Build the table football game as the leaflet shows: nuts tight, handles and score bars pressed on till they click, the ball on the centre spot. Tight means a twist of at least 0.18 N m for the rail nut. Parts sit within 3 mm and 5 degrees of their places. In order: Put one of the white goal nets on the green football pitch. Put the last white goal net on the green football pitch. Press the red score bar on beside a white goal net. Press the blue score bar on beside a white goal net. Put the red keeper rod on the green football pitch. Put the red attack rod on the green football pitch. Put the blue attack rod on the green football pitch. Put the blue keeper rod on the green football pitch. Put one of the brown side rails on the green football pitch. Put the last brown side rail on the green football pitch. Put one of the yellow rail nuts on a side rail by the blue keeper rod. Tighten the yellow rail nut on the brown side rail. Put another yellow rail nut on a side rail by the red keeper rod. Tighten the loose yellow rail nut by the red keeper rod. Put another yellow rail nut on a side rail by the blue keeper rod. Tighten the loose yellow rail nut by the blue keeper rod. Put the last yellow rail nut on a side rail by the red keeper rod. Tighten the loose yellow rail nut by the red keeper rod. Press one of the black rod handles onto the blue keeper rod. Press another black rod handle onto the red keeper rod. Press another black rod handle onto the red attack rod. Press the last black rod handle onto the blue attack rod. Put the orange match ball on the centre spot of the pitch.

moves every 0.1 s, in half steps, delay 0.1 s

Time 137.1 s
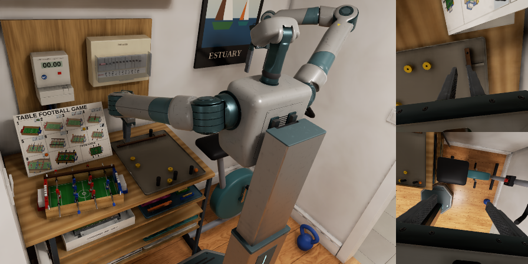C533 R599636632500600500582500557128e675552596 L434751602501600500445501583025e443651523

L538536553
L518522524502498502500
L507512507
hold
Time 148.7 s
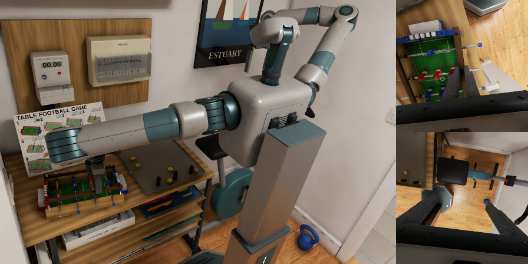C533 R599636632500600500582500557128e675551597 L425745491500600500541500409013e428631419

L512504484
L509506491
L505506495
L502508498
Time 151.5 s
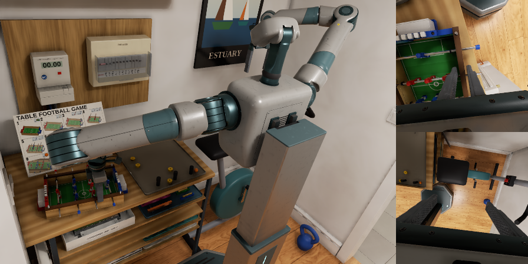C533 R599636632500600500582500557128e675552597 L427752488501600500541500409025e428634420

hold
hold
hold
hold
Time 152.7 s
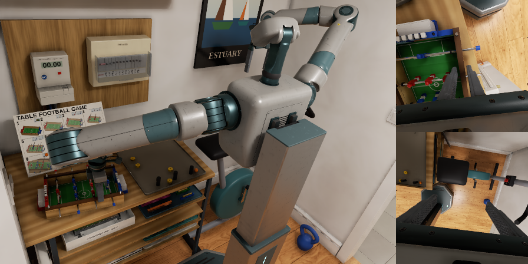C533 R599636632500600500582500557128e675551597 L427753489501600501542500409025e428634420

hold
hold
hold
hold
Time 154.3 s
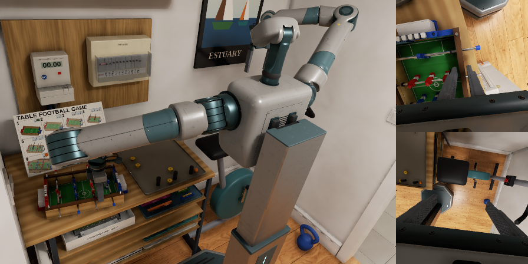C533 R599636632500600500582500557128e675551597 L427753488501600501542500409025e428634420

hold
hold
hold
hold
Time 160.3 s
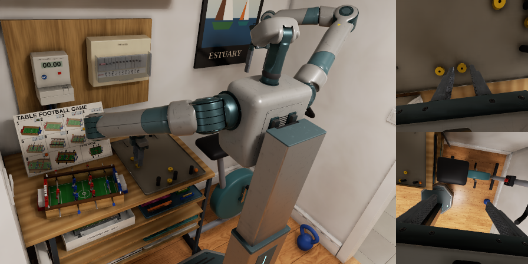C533 R599636632500600500582500557128e675552596 L456759563500600500557500418040e430659489

hold
hold
hold
hold
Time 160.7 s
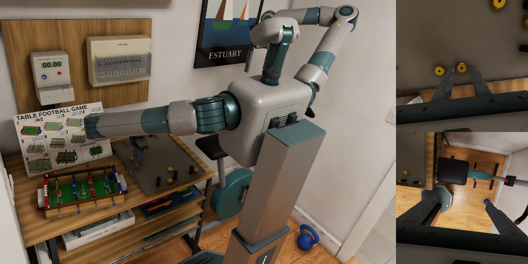C533 R599636632500600500582500557128e675552596 L456759563500600500557500418040e430659489

hold
hold
hold
L500512500
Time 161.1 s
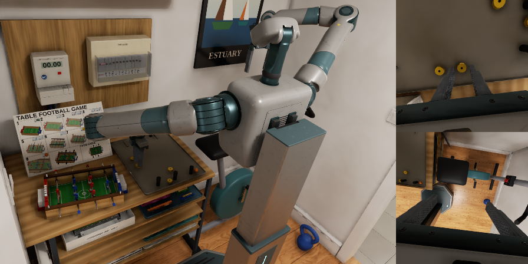C533 R599636632500600500582500557128e675552596 L456759563500600500557500418040e430659489

L502524500
L502532500
L500532498
L500522498
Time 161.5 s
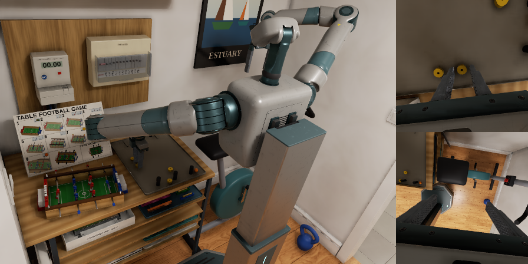C533 R599636632500600500582500557128e675552596 L456762563500600500557500418040e431661489

L502512498
hold
L502500498500500500460
hold
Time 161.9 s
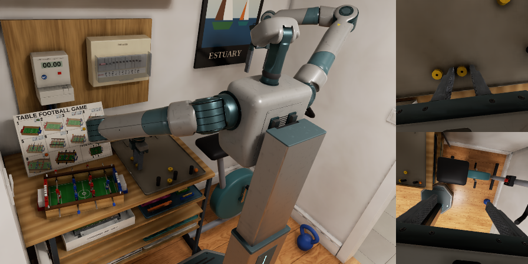C533 R599636632500600500582500557128e675552596 L456765563500600500557500418040e431662490

hold
hold
hold
hold
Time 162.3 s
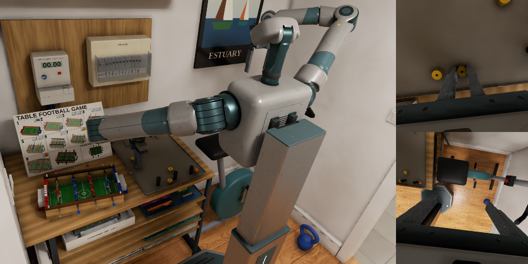C533 R599636632500600500582500557128e675552596 L456765563500600500557500418025e431662490

hold
hold
L497484496
L491470493500498500500e491482495
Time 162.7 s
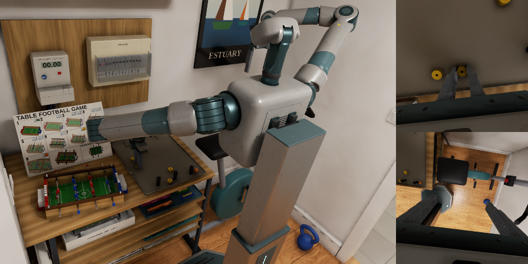C533 R599636632500600500582500557128e675552596 L456765563500600500557500418025e431662490

L475444480500492500500e478462477
L456426462500486500500
L431414444500478500500
L412414431500474500500
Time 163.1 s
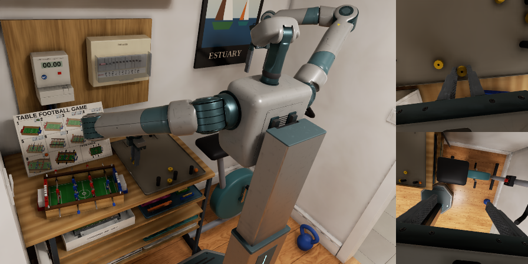C533 R599636632500600500582500557128e675551597 L452756560500600500561501421025e428658486

L398422418500470500500
L392434415500468500500e473444405
L398456418500468500500
L410476429500472500500
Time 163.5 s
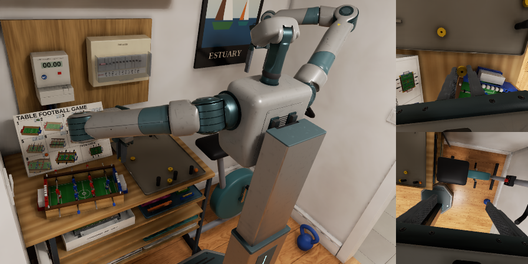C533 R599636632500600500582500557128e675552597 L438745549500600501572501431025e423648470

L436500449500480500500
L461514468500488500500
L481516485
hold
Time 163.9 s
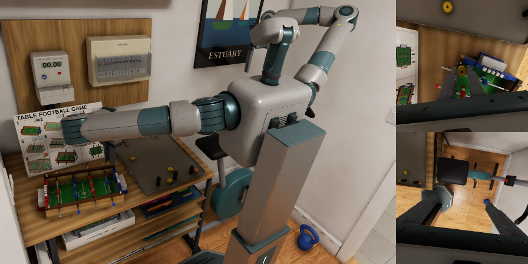C533 R599636632500600500582500557128e675552597 L425744540500600501580500441025e422645460

hold
hold
hold
hold
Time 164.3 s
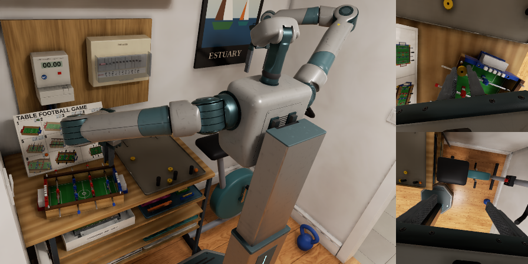C533 R599636632500600500582500557128e675552597 L424745539500600501581500441025e422645460

hold
hold
L504498499
hold
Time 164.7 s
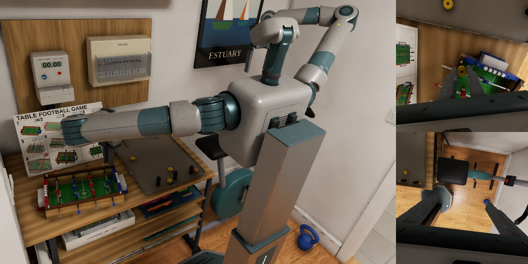C533 R599636632500600500582500557128e675552597 L424745539500600501581500441025e422645459

hold
hold
hold
hold
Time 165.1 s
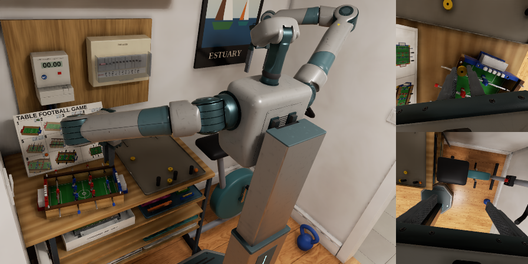C533 R599636632500600500582500557128e675552597 L425745539500600501581500441025e422645460

hold
hold
hold
hold
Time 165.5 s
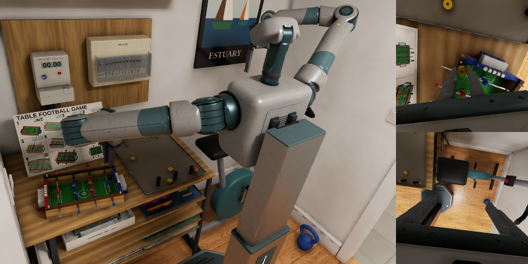C533 R599636632500600500582500557128e675552597 L425745539500600501581500441025e422645460

hold
hold
hold
hold
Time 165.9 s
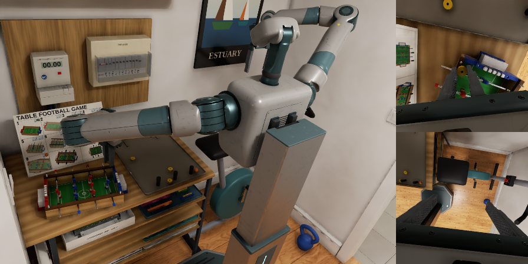C533 R599636632500600500582500557128e675552597 L425745539500600501581500441025e422645460

hold
hold
hold
hold
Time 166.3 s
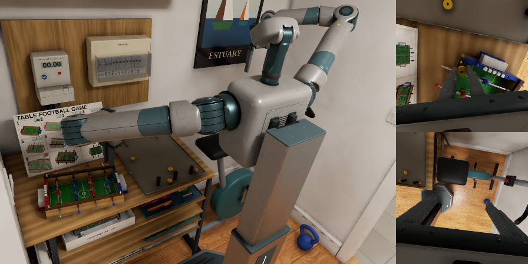C533 R599636632500600500582500557128e675552597 L425745539500600501581500441025e422645460

L507500509500498500500
L515500520
L517502522
L512504514498500500500
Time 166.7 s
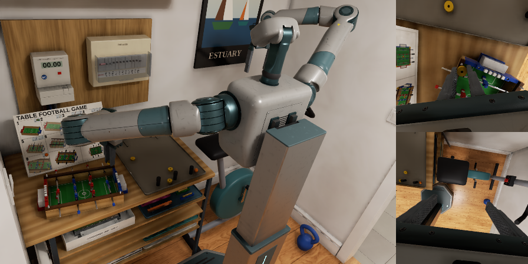C533 R599636632500600500582500557128e675552597 L426745541500600501581500442025e422646461

L507506505
L504506499
L502508498
L502510498
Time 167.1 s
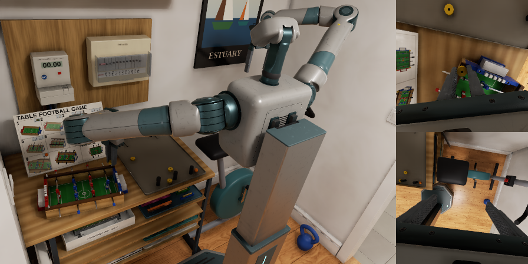C533 R599636632500600500582500557128e675552597 L427746542500600500581500442025e422647463

L502514500
L502514500
L502510500
hold
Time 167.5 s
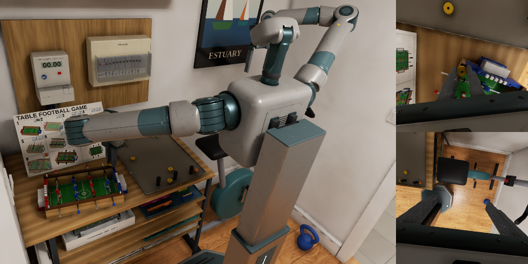C533 R599636632500600500582500557128e675552597 L427748542500600500581500442025e422648464

hold
hold
hold
L500502498500546500500
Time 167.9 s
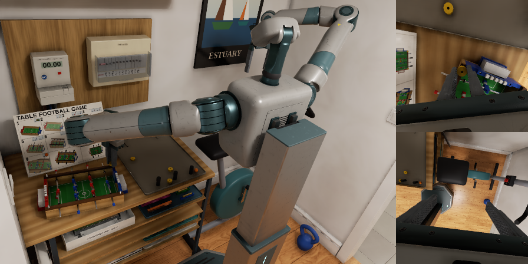C533 R599636632500600500582500557128e675552597 L427749542500600500581500442025e423648464

L500502498500590500500e497490509
L500502498500626500500
L500502498500638500500
L500502498500644500500e498488510
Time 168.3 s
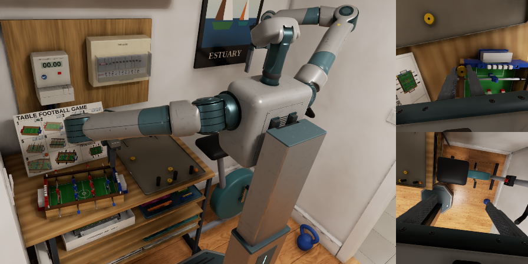C533 R599636632500600500582500557128e675552597 L427749542500600500546500411025e422647465

L500502498500646500500
L500502498500646500500
L500502498500646500500e498488510
L500502498500644500500
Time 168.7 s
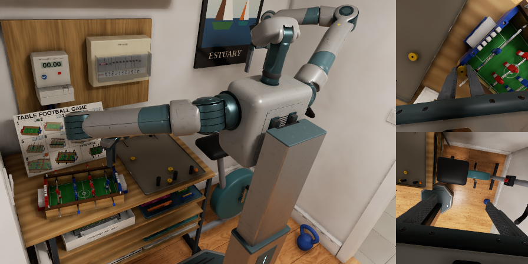C533 R599636632500600500582500557128e675551597 L427749542500600500467500406025e422645465

L500502498500644500500
L500502498500646500500e498488512
L500502498500646500500
L500502498500646500500
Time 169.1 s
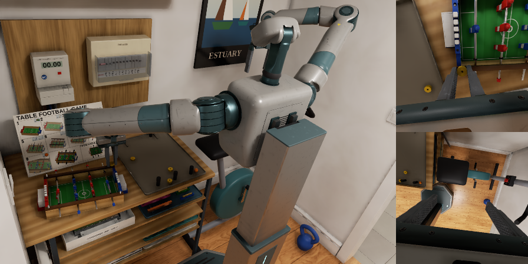C533 R599636632500600500582500557128e675551597 L427749542500600500409500460025e421643466

L500502498500646500500e498486512
L500502498500646500500
L500502498500644500500
L500502498500644500500
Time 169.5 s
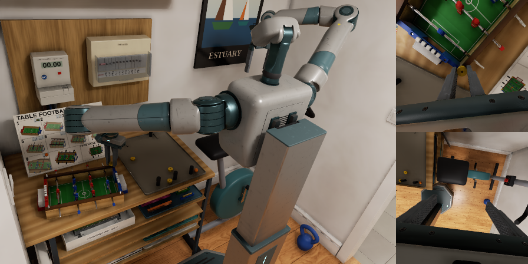C533 R599636632500600500582500557128e675551597 L427749542500600500408500539025e421641468

L500502498500644500500e498488514
L500502498500646500500
L500502498500646500500
L500502498500646500500
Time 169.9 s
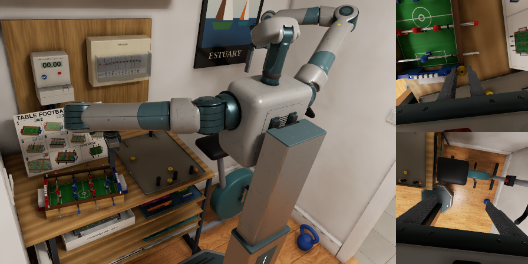C533 R599636632500600500582500557128e675552597 L427749542500600500465500594025e420639469

L500502498500646500500e500492512
L500502498500646500500
L500502498500644500500e499484518
L500502498500644500500
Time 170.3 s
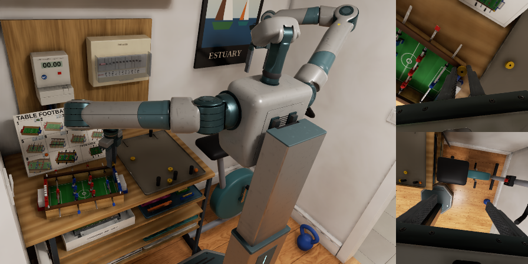C533 R599636632500600500582500557128e675551597 L427749542500600500545500589025e420637470

L500502498500638500500
L500502498500600500500
L500502498500558500500
hold
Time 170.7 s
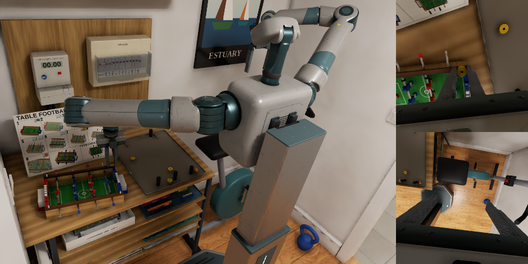C533 R599636632500600500582500557128e675552597 L427749542500600500591500541025e420635471

hold
hold
hold
hold
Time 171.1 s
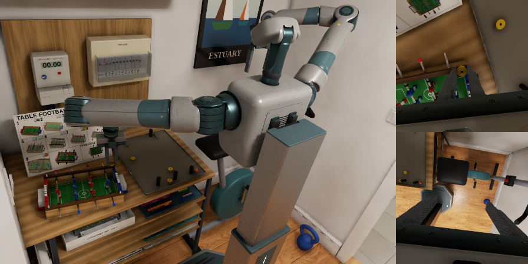C533 R599636632500600500582500557128e675551597 L427749542500600500594500535025e420635471

hold
hold
hold
L500502498500500500514
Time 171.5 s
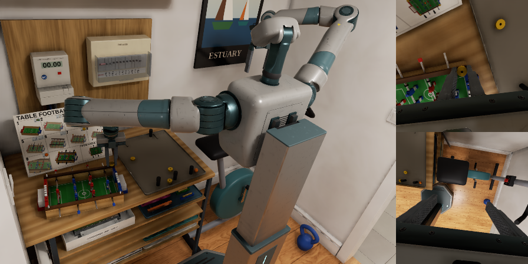C533 R599636632500600500582500557128e675551597 L427749542500600500594500535025e420635471

L500502498500500500510
hold
L502498500
L504496497500476500500
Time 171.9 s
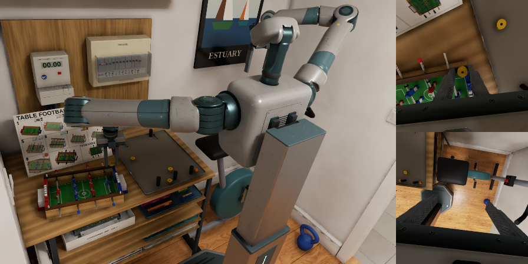C533 R599636632500600500582500557128e675552597 L427749542500600499594500535035e420635472

L504496497500432500500
L502498498500392500500e501510496
L500498500500368500500
L500498500500360500500e502510498
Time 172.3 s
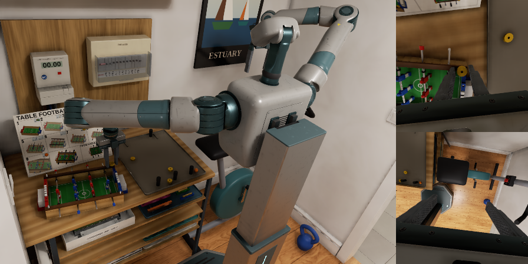C533 R599636632500600500582500557128e675551596 L427749542500600500573500568035e420636471

L502498498500356500500
L502498498500356502500
L502498498500356502500e502512500
L502498500500356500500
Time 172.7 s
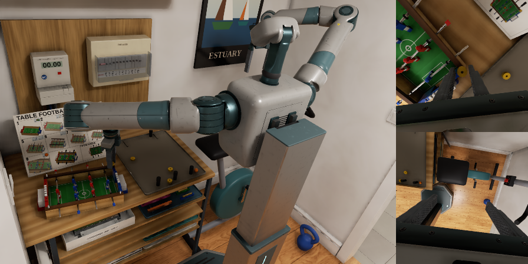C533 R599636632500600500582500557128e675551597 L427749542500600500512500599035e420638469

L502500498500356500500
L500500498500356500500e502512500
L500498498500356500500
L502498498500356500500
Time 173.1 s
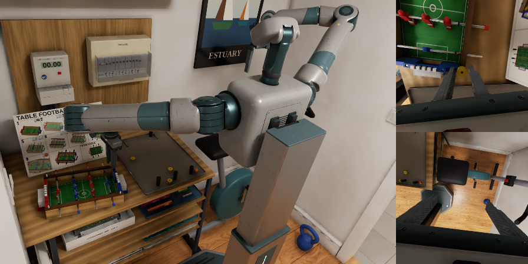C533 R599636632500600500582500557128e675551597 L427749542500600500428500570035e421640468

L502498498500356500500e502512500
L502498498500356500500
L502498500500356500500
L502498498500356498500e504514497
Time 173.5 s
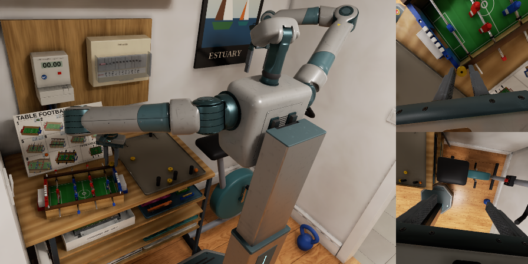C533 R599636632500600500582500557128e675552596 L427749542500600500400500495035e421641467

L502498498500356498500
L500498498500356500500
L502500498500358500500e502512502
L502498500500358500500
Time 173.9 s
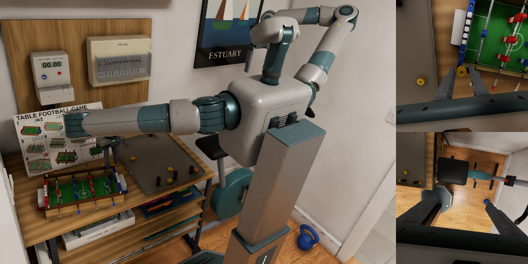C533 R599636632500600500582500557128e675551597 L427749542500600500428500431035e421644466

L502498500500356500500
L502498500500356500500
L502498498500356500500e504514499
L502498498500356500500
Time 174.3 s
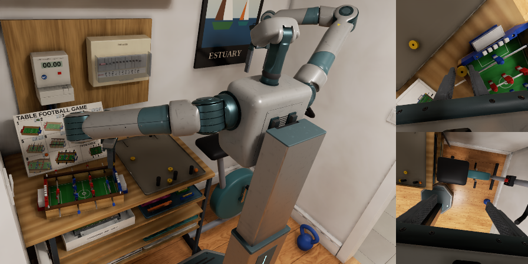C533 R599636632500600500582500557128e675552596 L427749542500600500500500400035e422646465

L502498498500356500500
L500500498500380500500
L500500498500424500500
hold
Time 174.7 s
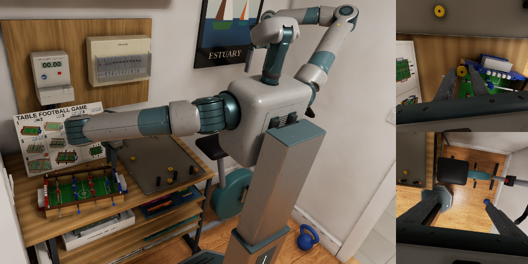C533 R599636632500600500582500557128e675551597 L427749542500600500576500435035e423648464

hold
hold
hold
L502498500500500500465
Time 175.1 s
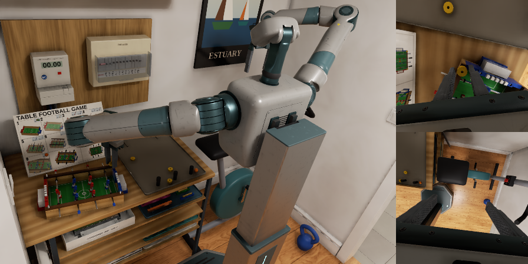C533 R599636632500600500582500557128e675551597 L427749542500600500581500442035e423649464

hold
hold
hold
L502498500500524500500e497492509
